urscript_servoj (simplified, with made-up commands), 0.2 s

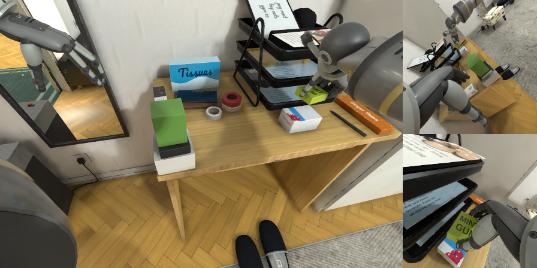R joints 126 7 -82 59 -134 75 -83, 910 22 872, 18 29 -94, 82 -57 -2, 55, tips 12 5 105, 18 73 105, 3 73 105, -11 73 102, -23 70 92. L joints 19 64 68 123 108 -106 -19, 473 416 981, -2 2 -100, -74 67 2, 81, tips 13 11 103, 18 -89 104, 3 -90 105, -10 -90 102, -24 -88 86. Torso joints 78. Camera 352 44 1157, 59 38 -71, 55 -84 0
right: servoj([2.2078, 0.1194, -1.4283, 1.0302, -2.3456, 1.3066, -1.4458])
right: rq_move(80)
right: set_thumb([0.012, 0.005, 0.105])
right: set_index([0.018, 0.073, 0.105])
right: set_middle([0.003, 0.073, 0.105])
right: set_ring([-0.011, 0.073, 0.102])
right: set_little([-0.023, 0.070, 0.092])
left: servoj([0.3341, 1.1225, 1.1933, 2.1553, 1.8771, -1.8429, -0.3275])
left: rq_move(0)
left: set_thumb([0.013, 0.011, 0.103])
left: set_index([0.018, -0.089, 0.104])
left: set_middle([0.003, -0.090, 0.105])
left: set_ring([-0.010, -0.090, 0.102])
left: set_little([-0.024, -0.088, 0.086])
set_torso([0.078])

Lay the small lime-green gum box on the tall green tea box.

right: servoj([2.2435, 0.1671, -1.4049, 1.1921, -2.2911, 1.3379, -1.5054])
right: rq_move(127)
right: set_thumb([0.012, 0.017, 0.105])
right: set_index([0.018, 0.067, 0.105])
right: set_middle([0.003, 0.069, 0.105])
right: set_ring([-0.010, 0.073, 0.102])
left: set_ring([-0.010, -0.089, 0.102])
